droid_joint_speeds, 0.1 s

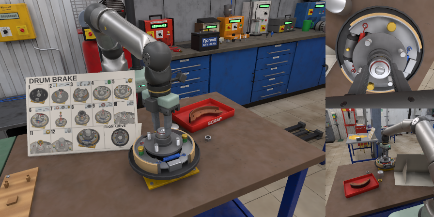R joints 17 60 41 61 -36 71 -93, 710 18 143, 0 0 -100, 92 39 0, 39. Torso joints 587. Camera 1232 -169 487, -84 31 -44, 37 93 -6

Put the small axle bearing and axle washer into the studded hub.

[-0.01, 0.03, -0.02, 0.01, -0.01, -0.04, 0.01, 1.00, 0.000]
